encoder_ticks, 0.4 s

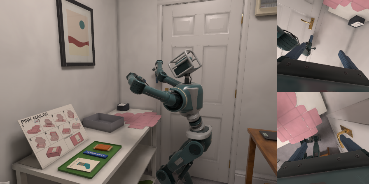R joints 117 -24 79 79 68 115 117, 450 -354 365, 0 0 -100, 0 -100 0, 110. L joints 130 56 -111 109 -18 34 -44, 452 64 399, 23 -93 -30, 96 27 -10, 110. Torso joints 330. Base. Camera -405 1407 574, 53 -83 -17, -84 -54 -1
3377,1780,2949,2946,2823,3353,3383,110,3530,2680,788,3285,1847,2440,1547,110,330,0,0,2048

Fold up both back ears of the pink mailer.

3377,1780,2948,2946,2823,3352,3383,110,3536,2696,771,3281,1761,2524,1477,110,330,0,0,2048
